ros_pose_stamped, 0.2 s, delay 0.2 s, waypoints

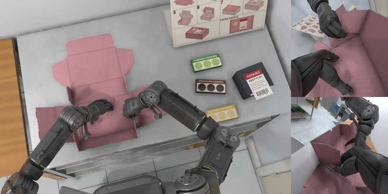R 421 -116 42, -6 0 -100, 4 100 0, 2, tips 14 33 104, 18 47 106, 9 48 107, -11 40 102, -24 42 92. L 458 8 13, 2 -3 -100, -41 91 -3, 81, tips 14 10 102, 18 -89 104, 4 -90 105, -10 -90 102, -24 -88 86. Base. Camera 83 -89 1402, 28 -7 -96, -23 -97 0
right_pose: {position: {x: 0.4215, y: -0.1163, z: 0.0420}, orientation: {x: -0.020, y: -0.999, z: 0.000, w: 0.031}}
right_gripper: {position: 0.0017}
right_thumb: {thumb_x: 0.0137, thumb_y: 0.0333, thumb_z: 0.1041}
right_index: {index_x: 0.0183, index_y: 0.0468, index_z: 0.1056}
right_middle: {middle_x: 0.0085, middle_y: 0.0485, middle_z: 0.1067}
right_ring: {ring_x: -0.0108, ring_y: 0.0404, ring_z: 0.1025}
right_little: {little_x: -0.0236, little_y: 0.0419, little_z: 0.0919}
left_pose: {position: {x: 0.4582, y: 0.0080, z: 0.0128}, orientation: {x: -0.210, y: 0.978, z: -0.015, w: 0.009}}
left_gripper: {position: 0.0806}
left_thumb: {thumb_x: 0.0136, thumb_y: 0.0105, thumb_z: 0.1024}
left_index: {index_x: 0.0176, index_y: -0.0893, index_z: 0.1042}
left_middle: {middle_x: 0.0041, middle_y: -0.0899, middle_z: 0.1053}
left_ring: {ring_x: -0.0103, ring_y: -0.0904, ring_z: 0.1024}
left_little: {little_x: -0.0238, little_y: -0.0877, little_z: 0.0858}
base: {forward: 0.0000, left: 0.0000, turn_left: 0.000}

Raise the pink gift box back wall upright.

right_pose: {position: {x: 0.4286, y: -0.1180, z: 0.1062}, orientation: {x: -0.020, y: -0.999, z: -0.001, w: 0.033}}
right_gripper: {position: 0.0257}
right_thumb: {thumb_x: 0.0126, thumb_y: 0.0199, thumb_z: 0.1042}
right_index: {index_x: 0.0184, index_y: 0.0582, index_z: 0.1057}
right_middle: {middle_x: 0.0051, middle_y: 0.0588, middle_z: 0.1056}
right_ring: {ring_x: -0.0104, ring_y: 0.0584, ring_z: 0.1026}
right_little: {little_x: -0.0236, little_y: 0.0593, little_z: 0.0919}
left_pose: {position: {x: 0.4572, y: 0.0093, z: -0.0011}, orientation: {x: -0.210, y: 0.978, z: -0.005, w: 0.002}}
left_gripper: {position: 0.0724}
left_thumb: {thumb_x: 0.0136, thumb_y: 0.0066, thumb_z: 0.1034}
left_index: {index_x: 0.0177, index_y: -0.0890, index_z: 0.1039}
left_middle: {middle_x: 0.0015, middle_y: -0.0879, middle_z: 0.1073}
left_ring: {ring_x: -0.0103, ring_y: -0.0896, ring_z: 0.1022}
left_little: {little_x: -0.0237, little_y: -0.0881, little_z: 0.0861}
base: {forward: 0.0001, left: 0.0005, turn_left: 0.000}
